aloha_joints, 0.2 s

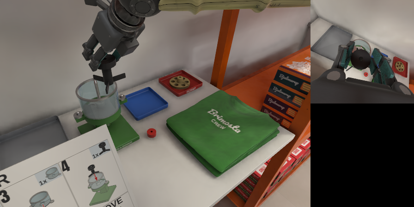R joints 143 27 65 99 102 56 52, 783 34 345, 66 24 -71, 34 -94 0, 52. Torso joints 397. Base. Camera 314 109 558, 71 -32 -63, -43 -90 -2
[2.499, 0.467, 1.136, 1.721, 1.786, 0.973, 0.900, 0.46, 0.397, 0.000, 0.000, 0.000]

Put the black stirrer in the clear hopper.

[2.484, 0.451, 1.136, 1.691, 1.788, 0.971, 0.886, 0.37, 0.397, 0.000, 0.000, 0.000]
